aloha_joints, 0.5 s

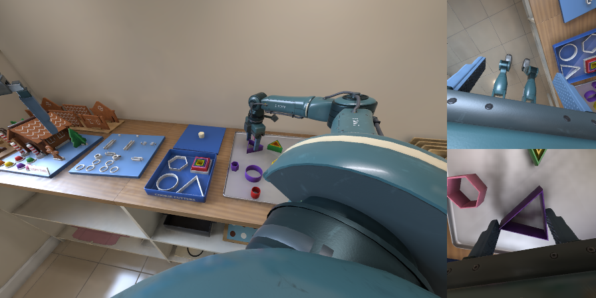R joints 71 84 -82 81 -90 79 -64, 390 -572 33, -1 0 -100, -87 49 1, 73. L joints 123 12 -104 65 -58 98 -129, 511 57 323, 0 0 -100, 0 -100 0, 110. Torso joints 392. Base. Head -46 40. Camera 88 -61 480, 53 -55 -64, -72 -70 0
[2.140, 0.211, -1.818, 1.129, -1.021, 1.710, -2.255, 1.00, 1.234, 1.466, -1.439, 1.410, -1.574, 1.373, -1.117, 0.67, 0.392, 0.000, 0.000, 0.000, -0.799, 0.700]

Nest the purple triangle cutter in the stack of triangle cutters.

[2.141, 0.211, -1.818, 1.129, -1.020, 1.710, -2.255, 1.00, 1.271, 1.490, -1.400, 1.428, -1.578, 1.450, -1.093, 0.63, 0.392, 0.000, 0.000, 0.000, -0.799, 0.700]
